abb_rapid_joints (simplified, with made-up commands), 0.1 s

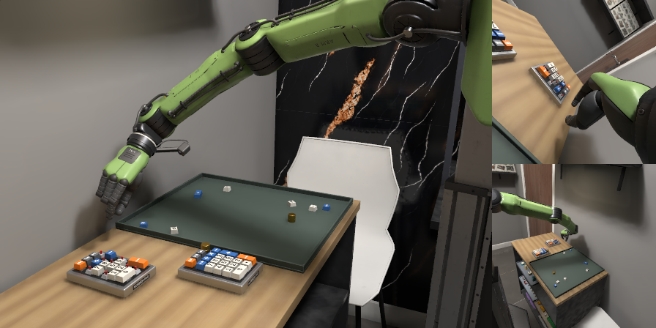R joints -41 75 47 48 49, 284 -691 85, 29 -20 -94, 90 39 19, 12, tips 15 27 124, 15 66 126, 6 44 74, -10 41 66. Torso joints 740. Base. Camera 886 102 500, -76 -57 -31, -60 80 1
MoveAbsJ [-40.6,74.8,46.7,47.7,49.1], v10, fine, tool0;
g_MoveTo 12.4;
Set_thumb [15.1,27.4,124.3];
Set_index [15.0,66.1,125.6];
Set_middle [6.4,43.5,74.5];
Set_ring [-9.8,40.6,66.2];
Set_torso [739.9];
Set_base [0.0,0.0,0.0];

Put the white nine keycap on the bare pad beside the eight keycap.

MoveAbsJ [-44.7,74.5,45.0,55.2,40.7], v300, fine, tool0;
g_MoveTo 11.7;
Set_thumb [15.3,27.4,124.3];
Set_index [14.9,66.1,124.9];
Set_middle [6.3,43.5,73.6];
Set_ring [-9.7,40.7,65.6];
